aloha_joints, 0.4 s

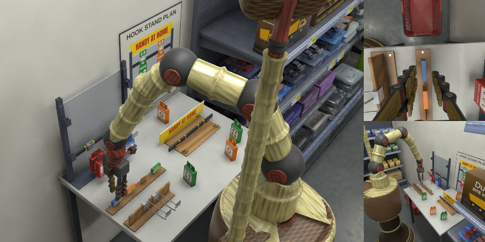R joints -35 29 41 85 -1 23 -72, 488 324 94, 3 1 -100, 95 31 3, 30. Torso joints 304. Camera -554 788 1447, 61 -44 -66, -54 -84 6
[-0.618, 0.501, 0.718, 1.479, -0.014, 0.410, -1.255, 0.22, 0.304]

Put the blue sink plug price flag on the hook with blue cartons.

[-0.618, 0.577, 0.731, 1.432, -0.016, 0.375, -1.260, 0.17, 0.304]
